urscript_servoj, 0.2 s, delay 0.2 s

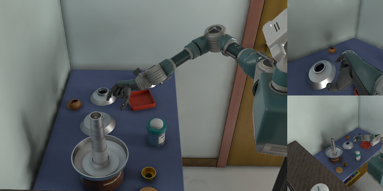R joints 85 58 -101 102 -147 39 -55, 658 -185 80, 39 56 -73, 82 -57 0, 51, tips 15 2 124, 15 91 125, 6 44 74, -10 41 66, -21 39 60. Torso joints 622. Base. Camera 322 929 1051, 14 -77 -63, -98 -19 0
servoj([1.4754, 1.0155, -1.7666, 1.7761, -2.5708, 0.6858, -0.9654])
rq_move(120)
set_thumb([0.015, 0.002, 0.124])
set_index([0.015, 0.091, 0.125])
set_middle([0.006, 0.044, 0.074])
set_ring([-0.010, 0.041, 0.066])
set_little([-0.021, 0.039, 0.060])
set_torso([0.622])
set_base([0.000, 0.000, 0.0000])

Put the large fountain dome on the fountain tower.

servoj([1.4756, 0.9867, -1.7624, 1.7487, -2.5620, 0.6913, -0.9665])
set_base([0.000, 0.000, -0.0002])
